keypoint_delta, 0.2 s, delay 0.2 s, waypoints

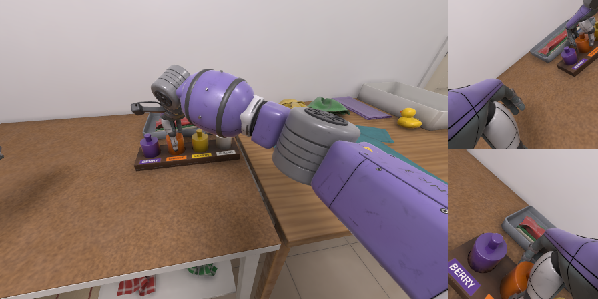R -162 308 481, 0 100 2, -38 -2 92, 44, tips 15 12 125, 21 71 126, 4 73 125, -13 66 122. L -436 206 230, 0 100 3, 6 3 -100, 72, tips 15 -3 124, 21 -90 126, 4 -90 125, -13 -91 121. Base. Head -11 35. Camera 368, 0 58 81, 100 0 0

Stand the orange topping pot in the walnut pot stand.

R500505500495500513505500487t501516499i500489498m500495499r500499500 L500500499501501495500501504t500500500i501500500m500500500r500500500 B500500500
